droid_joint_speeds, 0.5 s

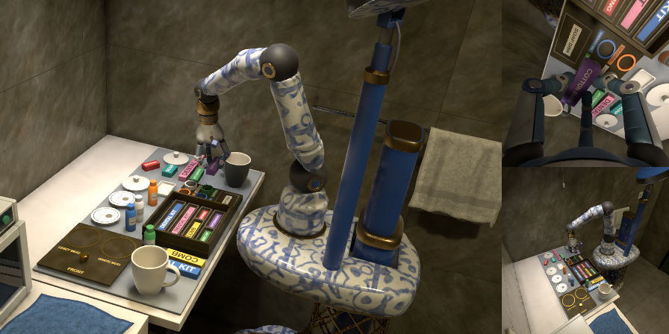R joints -33 18 -56 119 12 57 -29, 385 -114 968, -13 -5 -99, 99 -1 -13, 27, tips 0 -27 146, 15 12 144, -15 12 144. Torso joints 516. Base. Camera -69 1313 1798, 19 -85 -48, -95 -28 11

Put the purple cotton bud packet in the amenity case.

[-0.70, -0.13, 0.02, 0.33, -0.09, -0.07, 0.72, 0.91, 0.000, 0.000, 0.000, 0.000, 0.000, 0.000, 0.000, 0.000, 0.000, 0.000, 0.000, 0.000, 0.000]
